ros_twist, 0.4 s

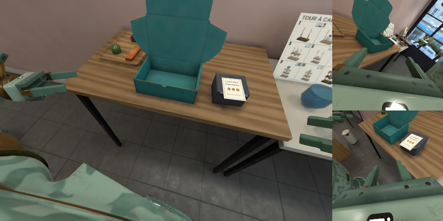R 425 -183 197, 28 78 -56, 94 -34 0, 50. L 340 439 161, 67 -74 -7, -69 -65 33, 110. Base. Head 25 54. Camera 187 31 438, 53 25 -81, 43 -90 0

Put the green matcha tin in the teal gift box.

right_twist: {linear: {x: -0.001, y: 0.000, z: 0.000}, angular: {x: 0.00, y: 0.00, z: 0.00}}
right_gripper: {position: 0.050}
left_twist: {linear: {x: -0.002, y: 0.001, z: 0.002}, angular: {x: 0.00, y: 0.00, z: 0.00}}
left_gripper: {position: 0.110}
cmd_vel: {linear: {x: 0.031, y: 0.042}, angular: {z: 0.065}}
head: {pan: 0.00, tilt: 0.00}
